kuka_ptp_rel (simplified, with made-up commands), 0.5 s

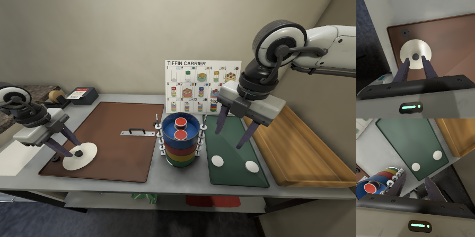R joints 112 44 -97 117 -72 90 -61, 379 -164 190, -1 0 -100, -73 -68 0, 66. L joints 110 78 -118 103 -87 81 -69, 409 434 69, 0 -1 -100, 100 -5 0, 42. Torso joints 380. Base. Head 0 45. Camera 151 0 502, 71 0 -71, 0 -100 0

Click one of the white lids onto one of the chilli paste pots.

R: PTP_REL {A1 -11.17, A2 0.62, A3 -8.78, A4 2.40, A5 -15.15, A6 -11.56, A7 18.86}
L: PTP_REL {A1 0.08, A2 0.03, A3 0.04, A4 0.03, A5 0.03, A6 0.11, A7 0.00}
